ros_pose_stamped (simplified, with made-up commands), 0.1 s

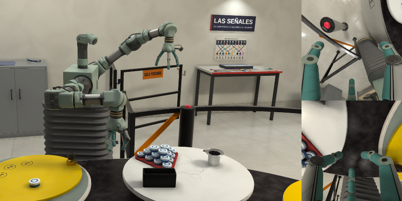R 281 -580 207, 1 0 -100, -98 21 0, 52, tips 0 -34 146, 30 17 146, -29 17 146. L 560 102 500, 0 0 -100, 0 -100 0, 142, tips 0 82 147, 71 -41 147, -71 -41 147. Base. Camera 394 -2067 837, 3 97 -26, 100 -2 4
right_pose: {position: {x: 0.2813, y: -0.5803, z: 0.2069}, orientation: {x: -0.628, y: 0.778, z: -0.001, w: 0.003}}
right_gripper: {position: 0.0525}
right_thumb: {thumb_x: 0.0000, thumb_y: -0.0343, thumb_z: 0.1465}
right_index: {index_x: 0.0297, index_y: 0.0175, index_z: 0.1465}
right_middle: {middle_x: -0.0295, middle_y: 0.0167, middle_z: 0.1463}
left_pose: {position: {x: 0.5596, y: 0.1019, z: 0.5002}, orientation: {x: -1.000, y: 0.000, z: 0.001, w: 0.001}}
left_gripper: {position: 0.1421}
left_thumb: {thumb_x: 0.0000, thumb_y: 0.0820, thumb_z: 0.1466}
left_index: {index_x: 0.0711, index_y: -0.0410, index_z: 0.1465}
left_middle: {middle_x: -0.0711, middle_y: -0.0410, middle_z: 0.1465}
base: {forward: 0.0000, left: 0.0000, turn_left: 0.000}

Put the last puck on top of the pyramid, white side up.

right_pose: {position: {x: 0.2269, y: -0.6135, z: 0.2062}, orientation: {x: -0.628, y: 0.778, z: 0.000, w: 0.002}}
right_gripper: {position: 0.0526}
right_thumb: {thumb_x: 0.0000, thumb_y: -0.0347, thumb_z: 0.1460}
right_index: {index_x: 0.0295, index_y: 0.0173, index_z: 0.1460}
right_middle: {middle_x: -0.0294, middle_y: 0.0167, middle_z: 0.1462}
left_pose: {position: {x: 0.5596, y: 0.1016, z: 0.5002}, orientation: {x: -1.000, y: 0.000, z: 0.000, w: 0.001}}
base: {forward: -0.0001, left: 0.0000, turn_left: 0.000}
